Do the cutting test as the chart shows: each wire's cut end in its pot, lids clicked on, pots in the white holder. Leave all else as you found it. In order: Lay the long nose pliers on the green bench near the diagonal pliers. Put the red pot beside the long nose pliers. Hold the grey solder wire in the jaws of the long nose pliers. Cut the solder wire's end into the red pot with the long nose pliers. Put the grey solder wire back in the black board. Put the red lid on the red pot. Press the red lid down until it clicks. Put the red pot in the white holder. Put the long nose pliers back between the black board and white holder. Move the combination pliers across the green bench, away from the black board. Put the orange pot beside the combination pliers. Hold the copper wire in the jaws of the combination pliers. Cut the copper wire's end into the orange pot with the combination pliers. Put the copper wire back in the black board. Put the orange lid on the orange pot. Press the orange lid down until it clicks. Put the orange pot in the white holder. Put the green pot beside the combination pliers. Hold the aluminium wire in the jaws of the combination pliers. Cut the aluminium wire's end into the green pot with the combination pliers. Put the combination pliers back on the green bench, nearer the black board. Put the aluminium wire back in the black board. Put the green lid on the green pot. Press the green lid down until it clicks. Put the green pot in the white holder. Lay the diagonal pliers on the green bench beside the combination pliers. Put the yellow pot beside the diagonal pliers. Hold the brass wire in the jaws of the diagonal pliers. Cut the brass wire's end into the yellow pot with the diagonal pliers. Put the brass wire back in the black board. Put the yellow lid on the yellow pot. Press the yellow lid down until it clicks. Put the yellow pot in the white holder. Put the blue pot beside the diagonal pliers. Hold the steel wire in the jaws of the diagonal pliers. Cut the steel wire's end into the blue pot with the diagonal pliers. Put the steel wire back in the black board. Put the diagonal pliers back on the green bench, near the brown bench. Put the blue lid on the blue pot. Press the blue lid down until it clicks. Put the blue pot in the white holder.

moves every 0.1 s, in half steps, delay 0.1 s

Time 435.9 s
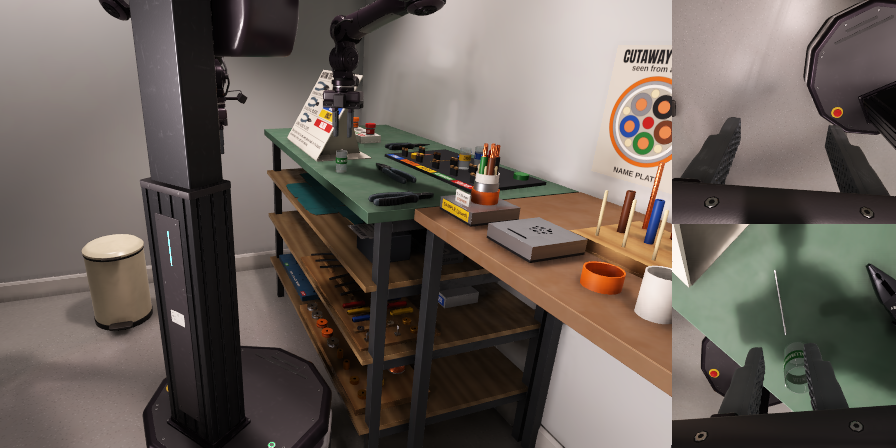C521 R506563598500600499595499469031e550469545 L411577602500600500544500410066e346470613

R504530507500496500482
R504562517501492502500
R504570517503492500500
R505562515503492500500
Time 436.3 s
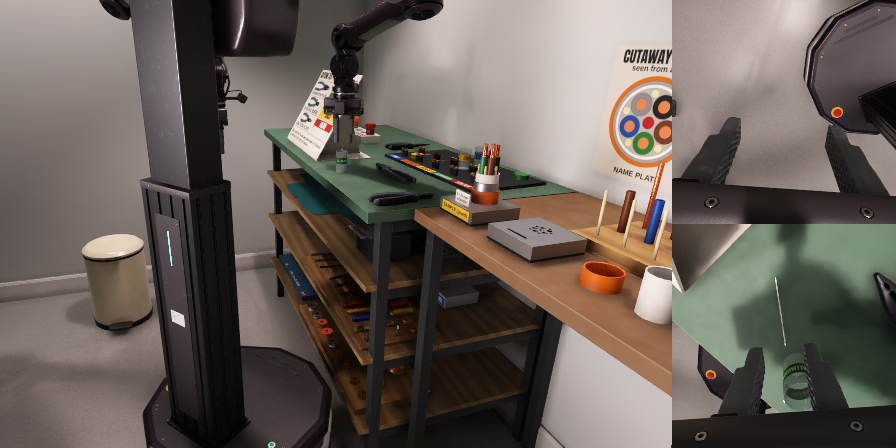C521 R506570600500600499596500472031e548473546 L411577602500600500544500410066e346470613

R502548506
R501536502
R502530499
R500524497500500500500
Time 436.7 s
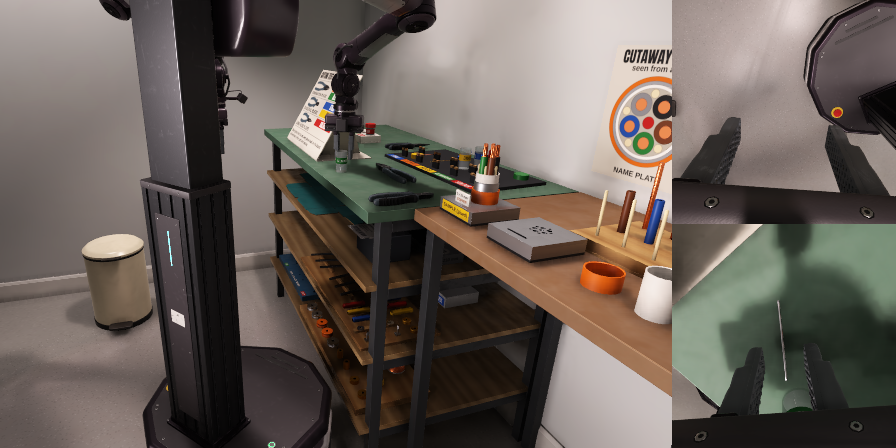C521 R507582602500600500597500475031e545479548 L411577602500600500544500410066e346470613

R500516497e491504508
R500510497
R500508497
R500506497
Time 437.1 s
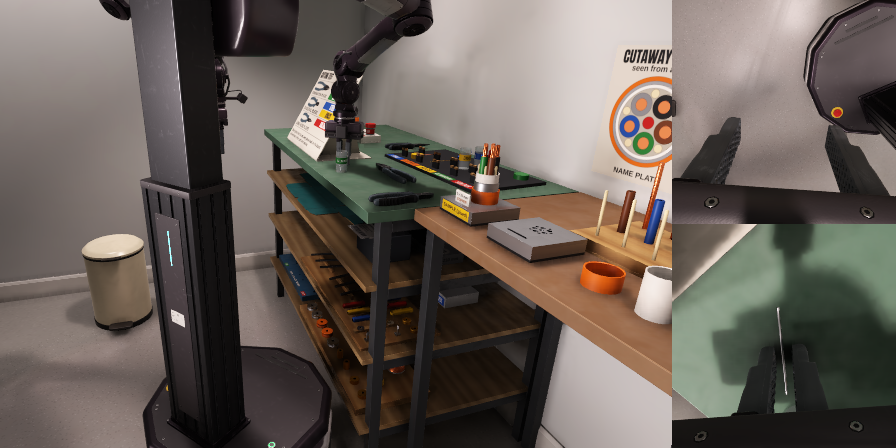C521 R507586602500600500597500475013e544480549 L411577602500600500544500410066e346470613

hold
R500500497
hold
hold
R500500497500500500488
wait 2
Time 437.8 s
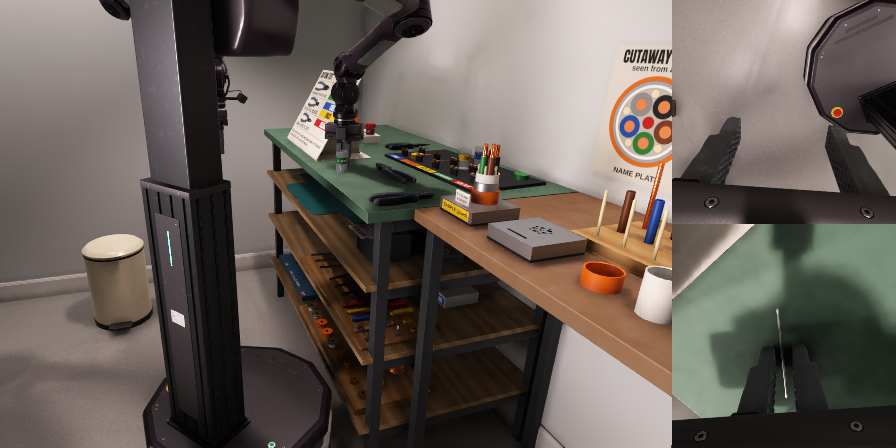C521 R507587602500600500597500475013e543481549 L411577602500600500544500410066e346470613

hold
hold
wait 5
R500496497
R500492497
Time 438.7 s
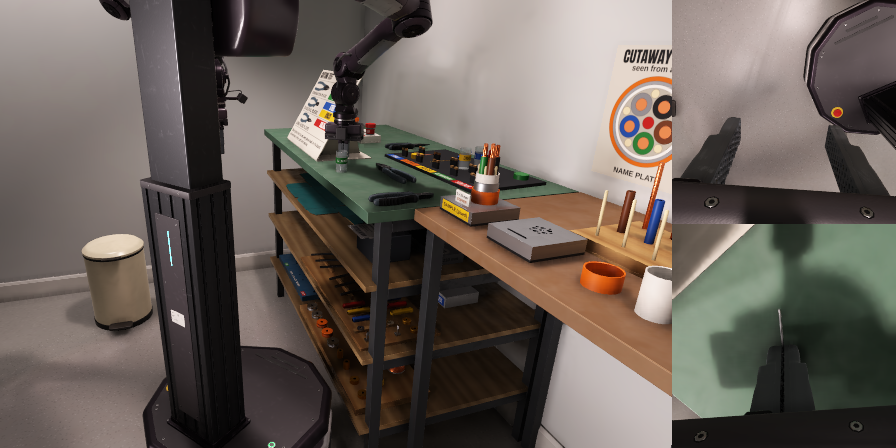C521 R507587602500600500597500475000e543481549 L411577602500600500544500410066e346470613

R502488499
R502488499
R500488497
R500488497
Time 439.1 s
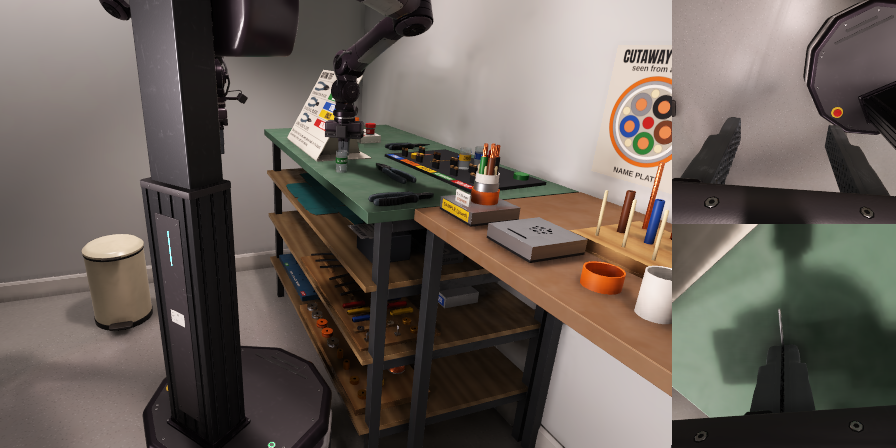C521 R507585602500600500597500475000e544480549 L411577602500600500544500410066e346470613

R500488497
R500488497
R500480497
R500468497
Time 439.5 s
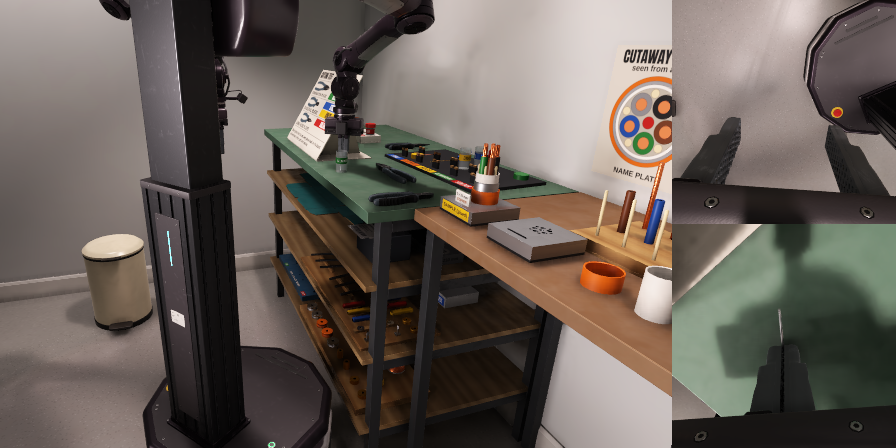C521 R507583602500600500597500475000e545479548 L411577602500600500544500410066e346470613

R500454497
R502444499
R502440496e510466497
R502444496e509464498
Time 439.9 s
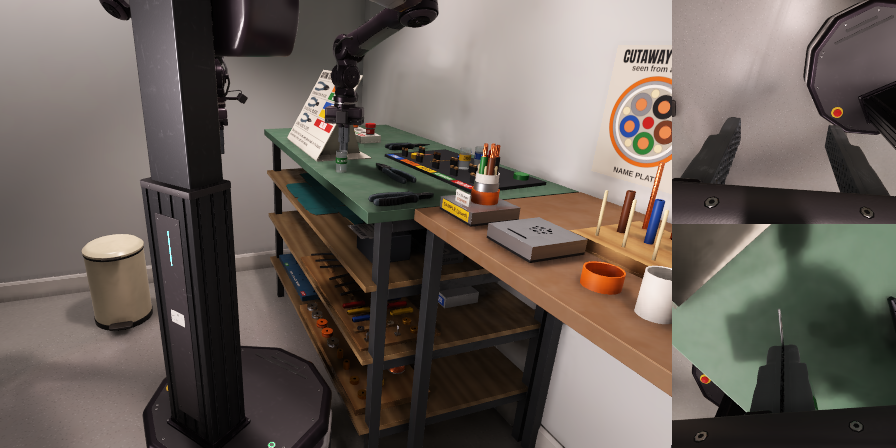C521 R507573602500600500597500475000e547475547 L411577602500600500544500410066e346470613

R500466497e503484500
Re498500501
hold
hold
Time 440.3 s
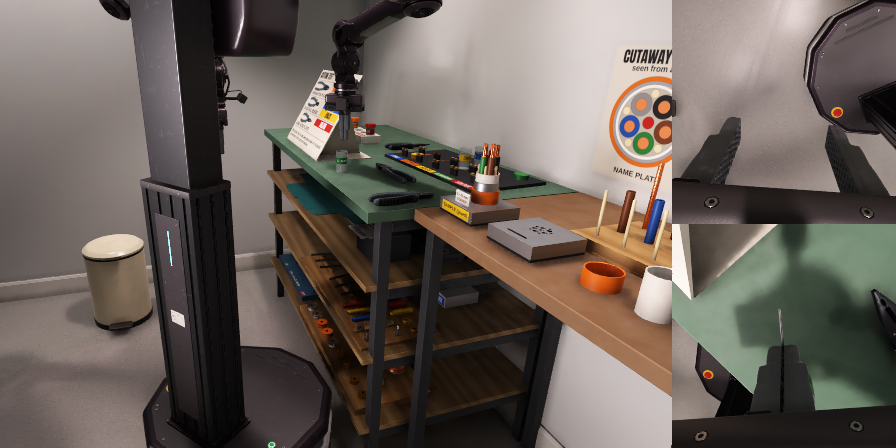C521 R507566602500600500597500475000e548470547 L411577602500600500544500410066e346470613

R529498485500512500500 L499498496
R560496475500526500500 L499496493
R583496465500530500500
R595496460500530500500e540492442
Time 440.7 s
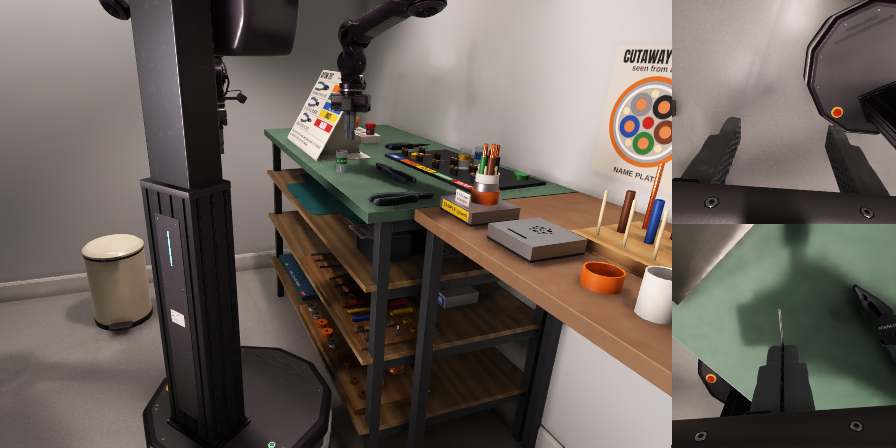C521 R513566600500600500594500466000e552470542 L411577602500600500544500410066e346470613

R598496461500530500500e537488439
R596496462500530500500e531490441
R596496462500530500500e527490442 L499498498
R596496462502530499500
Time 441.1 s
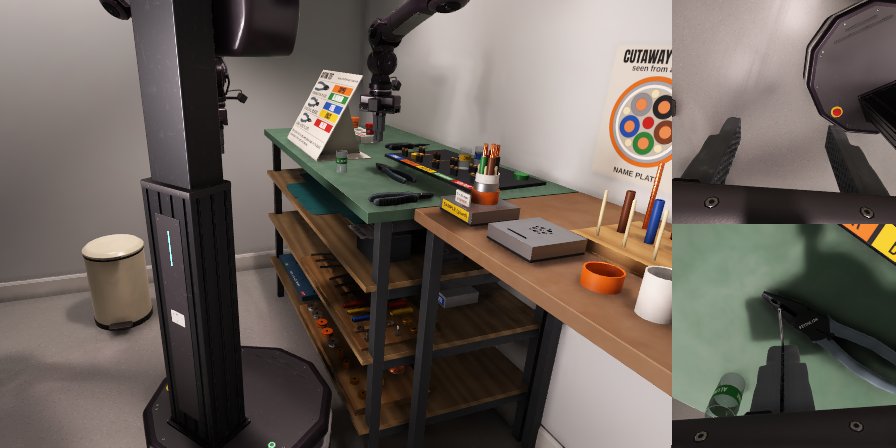C521 R535565592500600500584500445000e560468529 L411576601500600500544500410066e346470613

R596494462500528500500
R598496461500528500500
R598496461500530500500
R596496462500530500500
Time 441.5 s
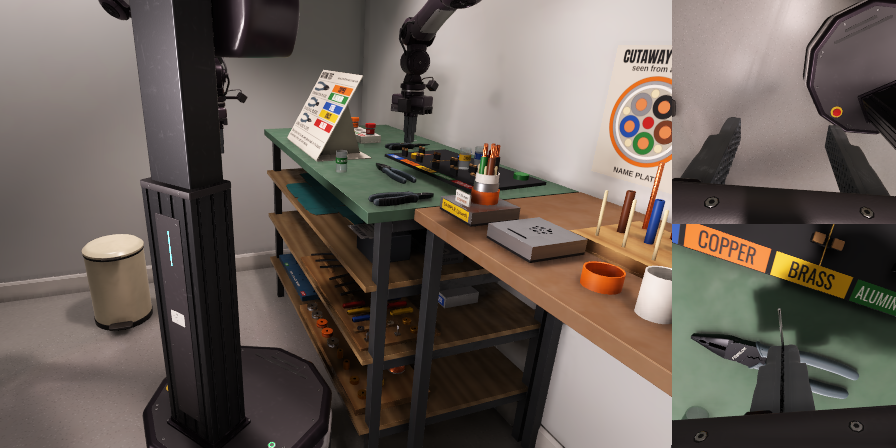C521 R556564584500600500569500428000e565467516 L411576601500600500544500410066e346470613

R595494463499530498500e505494478
R592496463500530497500e504490483
R579496469502530499500e503500485
R560496475500528500500e500504494
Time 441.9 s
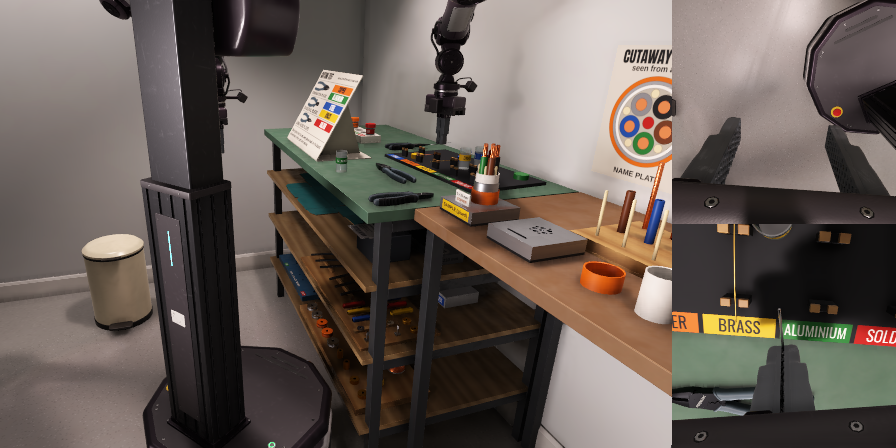C521 R578563576500600500551500414000e566466509 L411576601500600500544500410066e346470613

R531498484500516500500
R509498495
hold
hold
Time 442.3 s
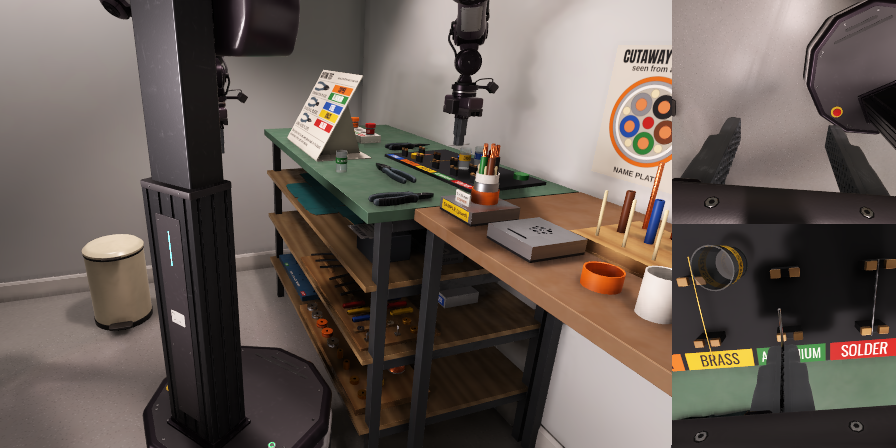C521 R586563573500600500539500408000e567466507 L411576601500600500544500410066e346470613

hold
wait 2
R497498500
hold
L497500500
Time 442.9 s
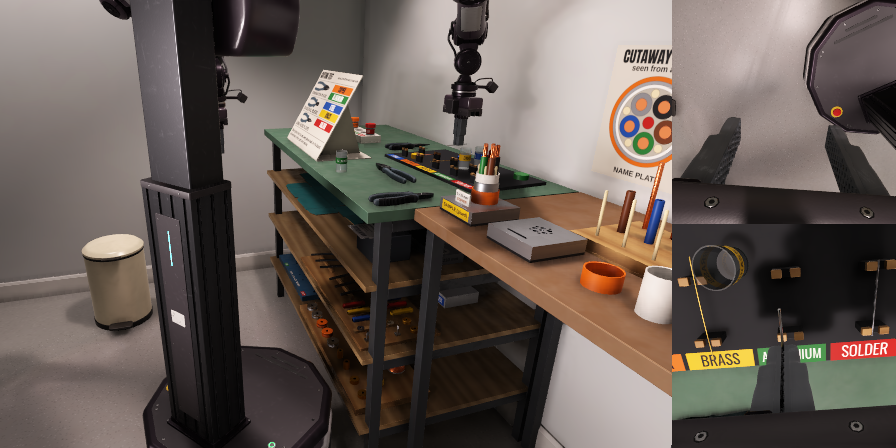C521 R586563573500600500539500408000e567466507 L411576601500600500544500410066e346470613

R499498498
hold
R507512499
R523534502500502500500
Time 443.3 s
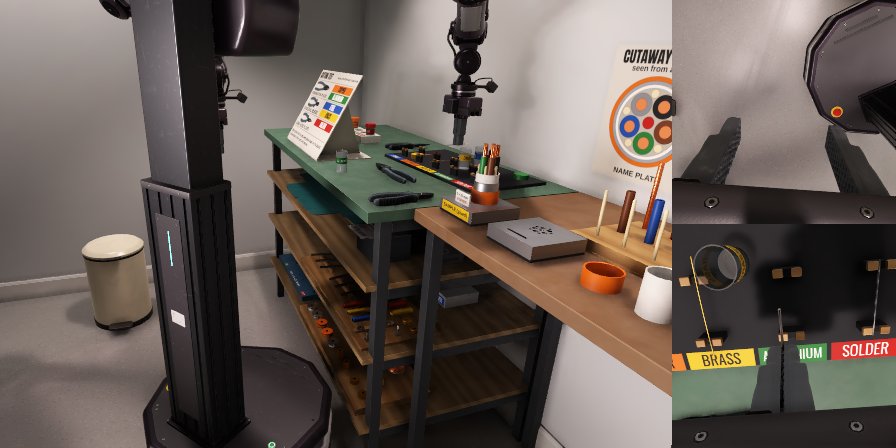C521 R586563573500600500539500408000e567466507 L411576602500600500544500410066e346470613

R527550501
R521550500
R513546500
R506540498
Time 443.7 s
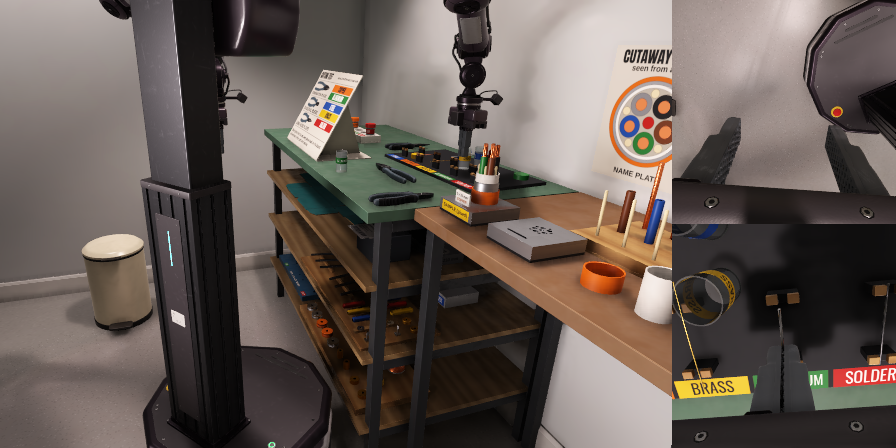C521 R591573574500600500539500408000e565471512 L411576602500600500544500410066e346470613

R502530496
hold
R499500498
hold
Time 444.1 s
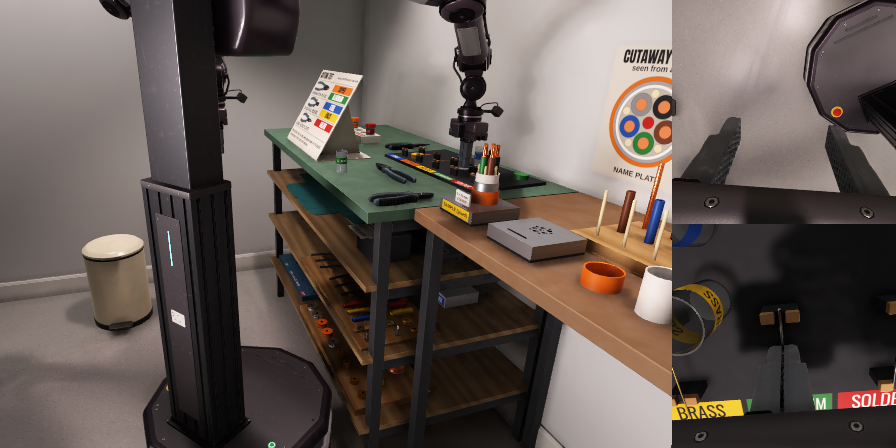C521 R592579574500600500539500408000e564474514 L411576602500600500544500410066e346470613

hold
R499498498500500500513
hold
hold
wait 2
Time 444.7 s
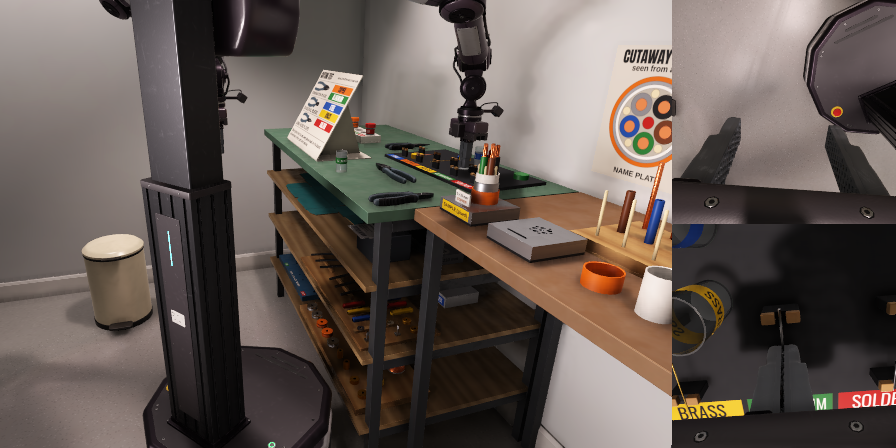C521 R592579574500600500539500408004e564474514 L411576602500600500544500410066e346470613

hold
hold
hold
R497480497
R497448497
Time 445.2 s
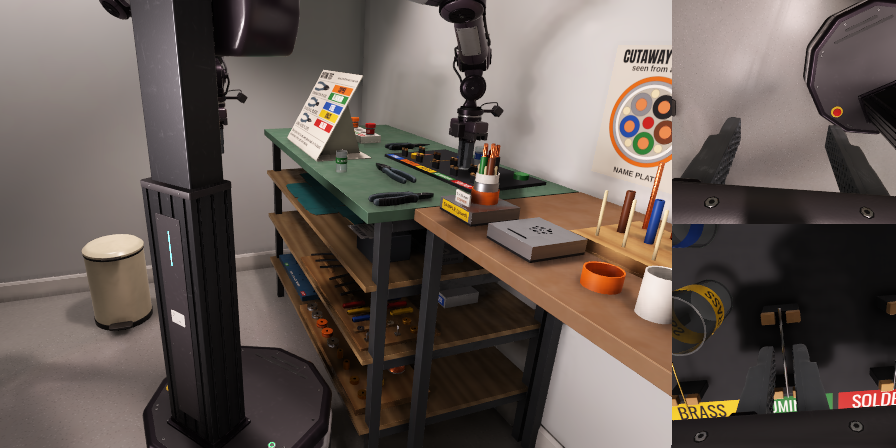C521 R592579574500600500539500408014e564474514 L411576602500600500544500410066e346470613

R499422498e509460489
R499412498
R497430497
R497466497
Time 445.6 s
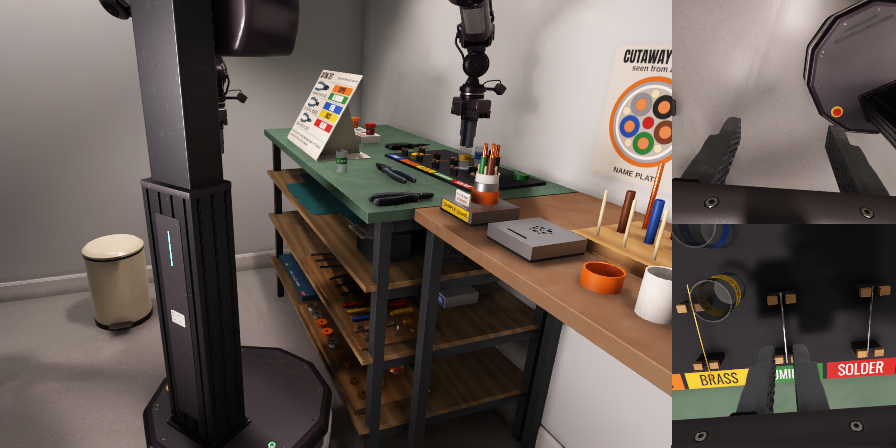C521 R592562574500600501539500408014e566467510 L411576601500600500544500410066e346470613

hold
hold
hold
B501501504
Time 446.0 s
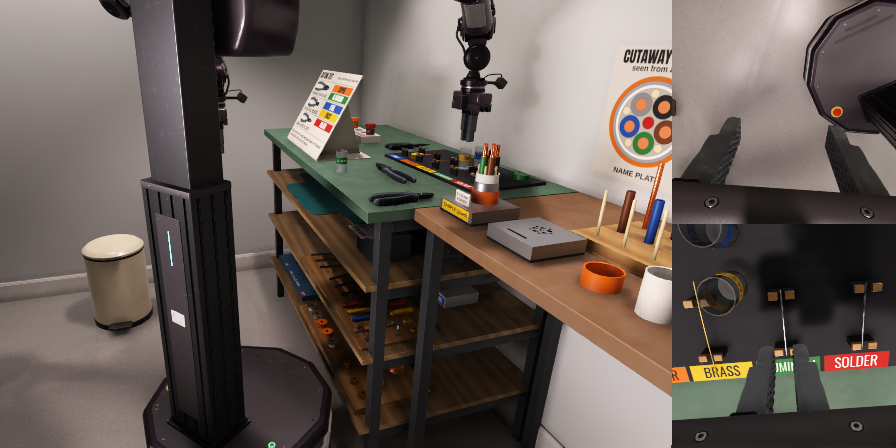C521 R592561574500600500538500408014e566465509 L411576602500600500544500410066e346470613

B503503515
B506505532
B509508547
B512510558
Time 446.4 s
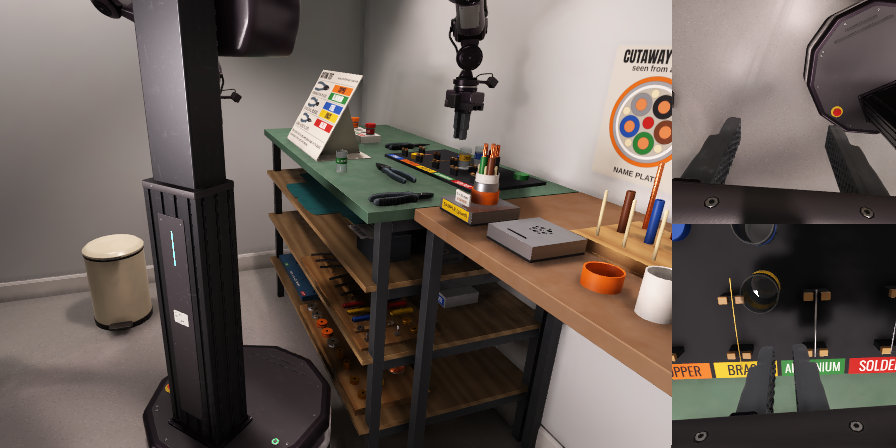C521 R588561586500600500545501411014e566465517 L405576601500600501550501413066e341470610

B513512564
B513512567
B513512565
B512510559
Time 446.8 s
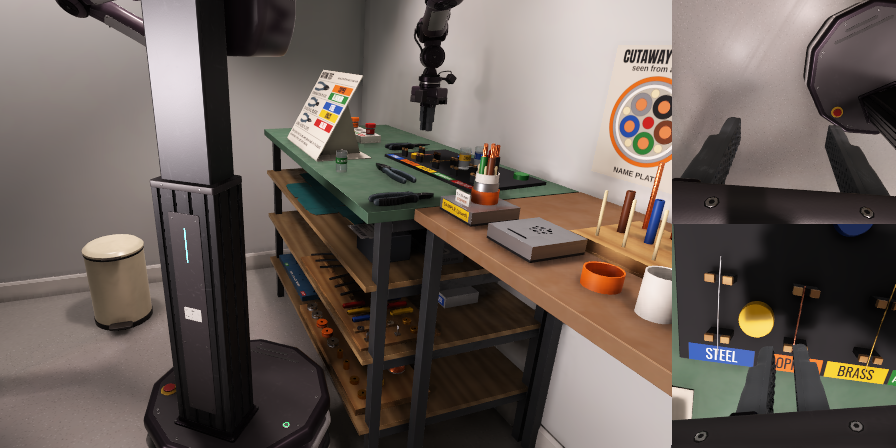C521 R569561623500600500562500421014e562465549 L387576602500600500566500425066e323470597

L500498494 B509509548
B506506534
B503503518
hold
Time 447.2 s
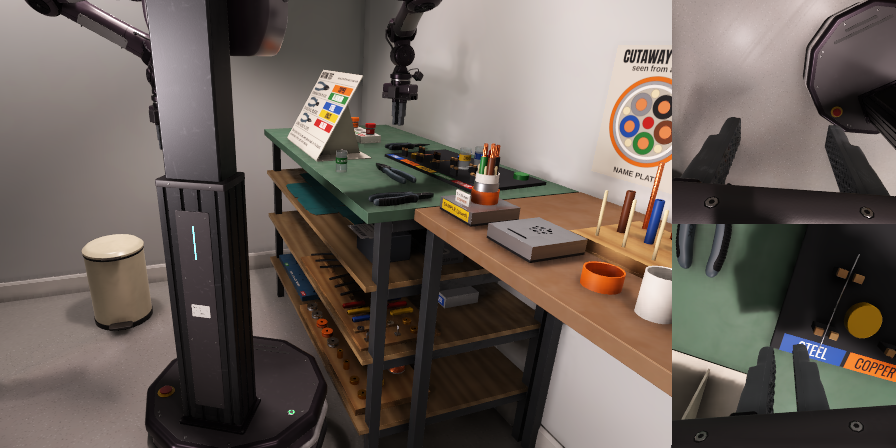C521 R552560645500600500571500430014e554465574 L374576599500600500575500434066e311470585

hold
R503500497
hold
hold
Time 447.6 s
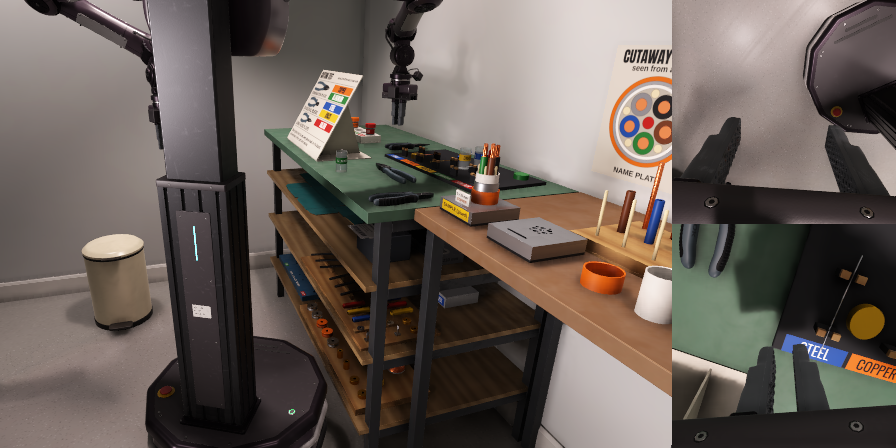C521 R553561644500600500571500430014e554465575 L375576599500600500575500434066e310470584

hold
hold
hold
hold
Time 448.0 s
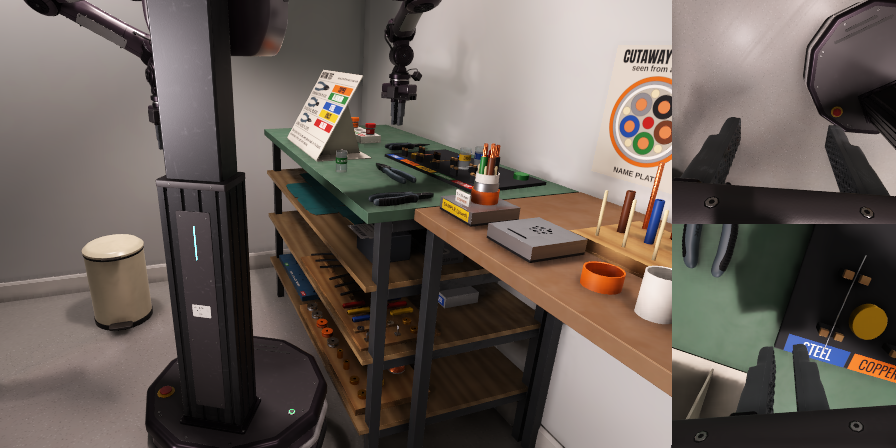C521 R552561645500600500572500430014e554465575 L374576599500600500575500434066e310470584

R520500475500506500540
R542500451500510500540
R559500431500512500540
R567500421500512500540
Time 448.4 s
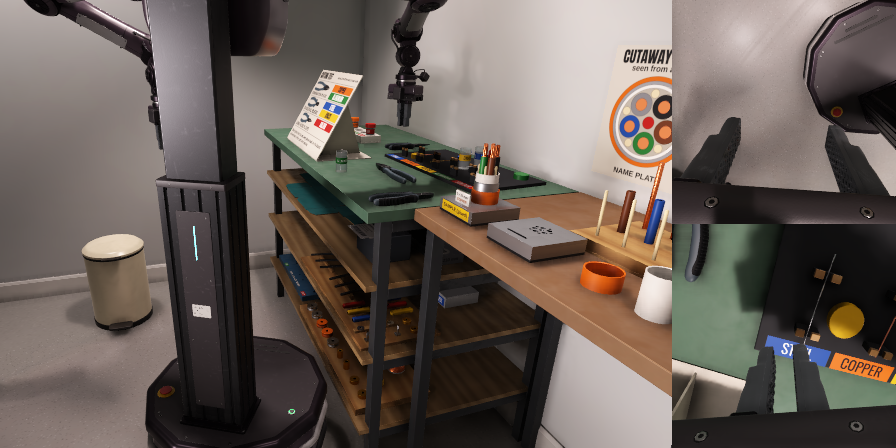C521 R558561638500600500568500427014e556465570 L374576599500600500575500434066e310470584

R570502419500512500540
R568502420500512500530
R568502420500512500500
R567502421500512500500
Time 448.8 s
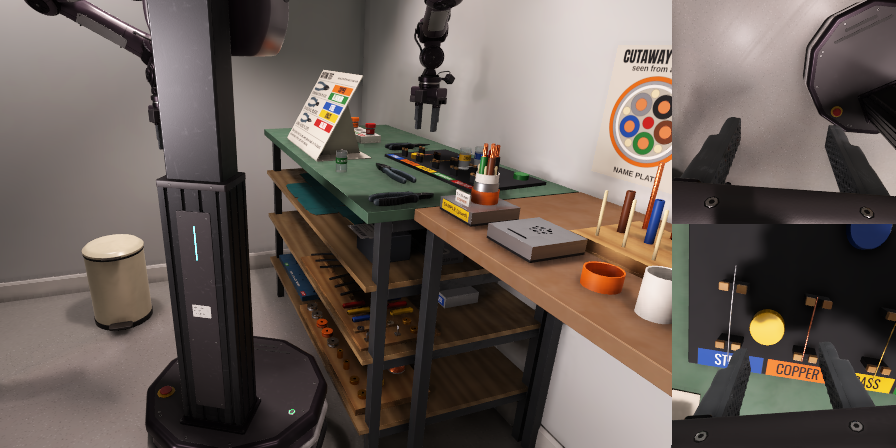C521 R574561620500600500561500421054e563465554 L375576599500600500575500434066e310470584

R568500420500512500500
R568500420500512500500
R568500420500512500500
R567500421500512500500
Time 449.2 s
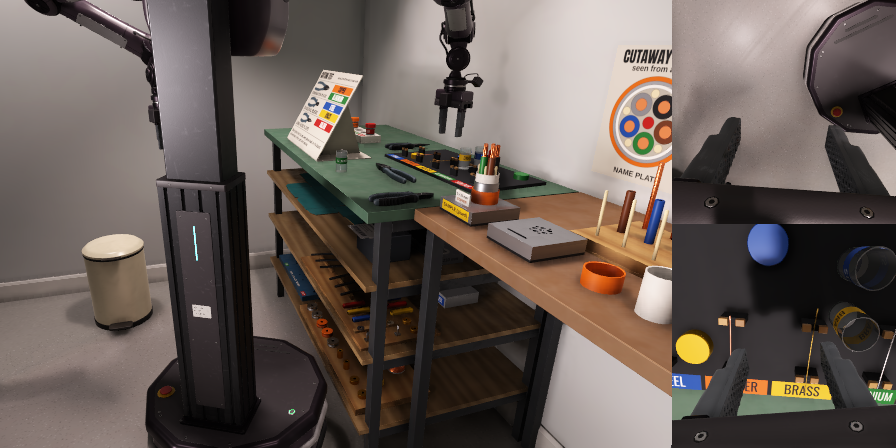C521 R590562603499600500553500415056e565465541 L375576599500600500575500434066e310470584

R570500422499512498500
R568500423499512498500
R567502421500512500500
R567500421502512499500
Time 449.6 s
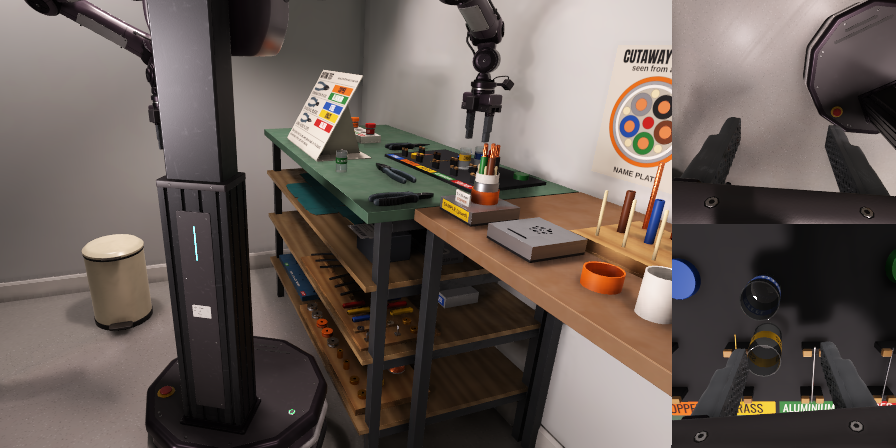C521 R606562586500600500545500411056e565464532 L375576599500600500575500434066e310470584

R567500418502512499500
R565500423500510500500
R555500435499512498500
R540498452499512498500
